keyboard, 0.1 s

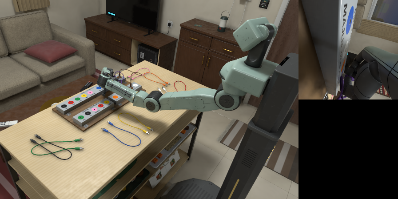R -163 866 1459, 60 42 68, -73 -5 68, 0, tips 24 43 129, 25 67 132, 8 55 75, -14 52 67. Base. Camera 931, 5 58 81, 100 -9 0

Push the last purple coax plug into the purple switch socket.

> middle 0 0 1 ring 0 -1 1
